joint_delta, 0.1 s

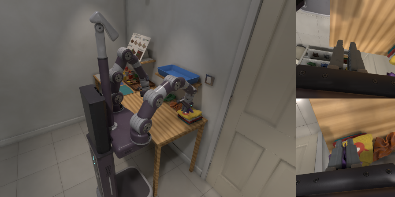R joints -9 36 22 68 19 48 -4, 559 -56 181, 8 26 -96, -2 97 26, 11. L joints 4 6 13 130 31 36 -121, 331 141 212, 0 -31 -95, 100 0 0, 14. Torso joints 682. Base. Camera -328 -836 951, 48 72 -50, 84 -55 2

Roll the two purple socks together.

R501505497496502508510495 B500500500
